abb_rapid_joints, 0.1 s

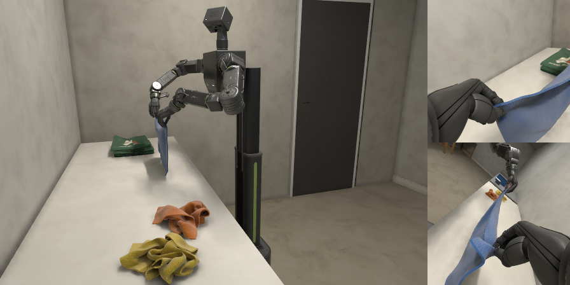R joints 97 76 -124 112 122 -38 -66, 407 -259 1087, 1 6 -100, 24 97 7, 0, tips 12 43 100, 18 54 106, 4 44 103, -11 43 103, -23 44 92. L joints 27 58 -53 134 32 -54 66, 413 110 1097, -2 -40 -92, -98 19 -6, 0, tips 14 -37 104, 19 -45 106, 3 -42 106, -11 -38 102, -24 -40 92. Torso joints 932. Base. Camera 617 1641 1372, -29 -93 -24, -95 30 -2
T_ROB_R: MoveAbsJ [97.1,76.2,-124.1,112.1,122.4,-38.1,-66.2], vmax, fine, tool0;
T_ROB_R: g_MoveTo 0.0;
T_ROB_R: Set_thumb [12.3,42.9,100.5];
T_ROB_R: Set_index [17.6,53.8,106.5];
T_ROB_R: Set_middle [4.2,44.2,103.1];
T_ROB_R: Set_ring [-10.8,43.2,102.5];
T_ROB_R: Set_little [-23.3,44.4,92.1];
T_ROB_L: MoveAbsJ [27.3,58.5,-52.9,133.6,32.3,-54.2,66.4], vmax, fine, tool0;
T_ROB_L: g_MoveTo 0.0;
T_ROB_L: Set_thumb [13.9,-36.6,104.1];
T_ROB_L: Set_index [19.0,-45.4,106.5];
T_ROB_L: Set_middle [3.2,-41.9,105.5];
T_ROB_L: Set_ring [-10.6,-38.1,101.6];
T_ROB_L: Set_little [-23.5,-39.9,92.0];
Set_torso [932.5];
Set_base [0.0,0.0,0.0];

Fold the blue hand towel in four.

T_ROB_R: MoveAbsJ [92.3,72.6,-124.7,108.4,122.0,-32.0,-66.1], vmax, fine, tool0;
T_ROB_R: Set_thumb [18.3,69.6,81.7];
T_ROB_R: Set_index [16.5,26.0,93.8];
T_ROB_R: Set_middle [4.3,38.2,100.0];
T_ROB_R: Set_ring [-10.8,43.6,102.5];
T_ROB_R: Set_little [-23.2,44.4,92.1];
T_ROB_L: MoveAbsJ [27.3,56.1,-54.7,128.2,32.1,-53.1,63.6], vmax, fine, tool0;
T_ROB_L: Set_thumb [19.7,-74.4,77.7];
T_ROB_L: Set_index [14.7,-18.6,92.0];
T_ROB_L: Set_middle [4.5,-29.1,97.8];
T_ROB_L: Set_ring [-10.6,-38.8,101.6];
T_ROB_L: Set_little [-23.5,-39.8,92.0];
